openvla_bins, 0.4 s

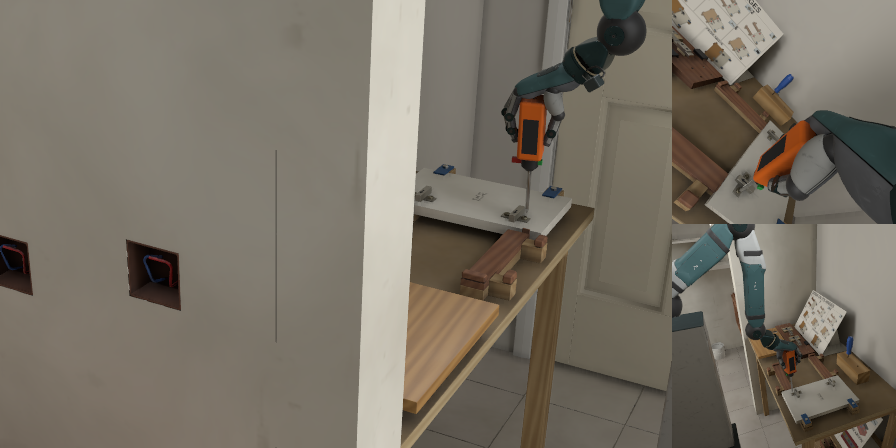R 327 -149 1871, -7 87 49, -88 -28 38, 35, tips 8 19 124, 24 67 125, 7 70 126. Base. Camera 825, 2 -91 -41

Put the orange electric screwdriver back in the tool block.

117 109 127 128 128 130 54 128 128 128 128 128 128 128 128 128 128 128 128
